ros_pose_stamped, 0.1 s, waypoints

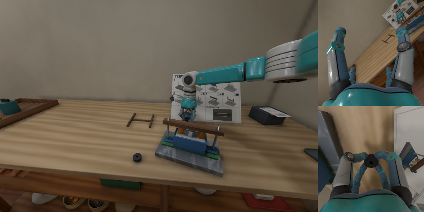R 504 -439 59, 0 0 -100, -9 -100 0, 27, tips 0 -19 123, 20 0 123, 0 21 123, -21 0 122. L 343 319 389, 59 -80 -7, -80 -59 5, 126, tips 0 73 123, 73 0 123, 0 -73 123, -73 0 123. Base. Head -31 24. Camera 155 -48 360, 78 -47 -41, -52 -85 0
right_pose: {position: {x: 0.5040, y: -0.4392, z: 0.0586}, orientation: {x: -0.999, y: 0.045, z: 0.001, w: 0.000}}
right_gripper: {position: 0.0272}
right_thumb: {thumb_x: 0.0000, thumb_y: -0.0192, thumb_z: 0.1228}
right_index: {index_x: 0.0201, index_y: 0.0000, index_z: 0.1227}
right_middle: {middle_x: 0.0000, middle_y: 0.0215, middle_z: 0.1226}
right_ring: {ring_x: -0.0208, ring_y: 0.0000, ring_z: 0.1224}
left_pose: {position: {x: 0.3428, y: 0.3186, z: 0.3891}, orientation: {x: 0.661, y: -0.314, z: 0.600, w: 0.323}}
left_gripper: {position: 0.1261}
left_thumb: {thumb_x: 0.0000, thumb_y: 0.0727, thumb_z: 0.1231}
left_index: {index_x: 0.0728, index_y: 0.0000, index_z: 0.1231}
left_middle: {middle_x: 0.0000, middle_y: -0.0728, middle_z: 0.1231}
left_ring: {ring_x: -0.0728, ring_y: 0.0000, ring_z: 0.1231}
base: {forward: 0.0000, left: 0.0000, turn_left: 0.000}
head: {pan: -0.547, tilt: 0.422}

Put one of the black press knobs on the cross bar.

right_pose: {position: {x: 0.5038, y: -0.4387, z: 0.0653}, orientation: {x: -0.999, y: 0.044, z: 0.005, w: -0.005}}
right_gripper: {position: 0.0125}
right_thumb: {thumb_x: 0.0000, thumb_y: -0.0061, thumb_z: 0.1167}
right_index: {index_x: 0.0004, index_y: 0.0000, index_z: 0.1125}
right_middle: {middle_x: 0.0000, middle_y: 0.0035, middle_z: 0.1136}
right_ring: {ring_x: -0.0020, ring_y: 0.0000, ring_z: 0.1133}
left_pose: {position: {x: 0.3430, y: 0.3185, z: 0.3890}, orientation: {x: 0.661, y: -0.314, z: 0.600, w: 0.323}}
base: {forward: 0.0001, left: 0.0000, turn_left: 0.000}
head: {pan: -0.558, tilt: 0.421}
